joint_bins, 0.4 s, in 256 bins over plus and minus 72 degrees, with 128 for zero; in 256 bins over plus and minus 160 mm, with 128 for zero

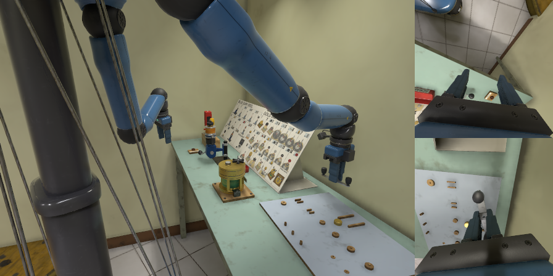R joints 1 46 36 0 -82 99, 674 -226 121, 0 0 -100, 98 -18 0, 16. L joints 43 7 105 0 -104 -45, 389 504 161, 10 10 -99, 2 99 10, 64. Torso joints 787. Base. Camera -166 -581 527, 58 76 -30, 79 -61 -3

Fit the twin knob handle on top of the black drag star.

127 125 135 128 125 129 26 128 128 128 128 128 128 174 128 128 128 128
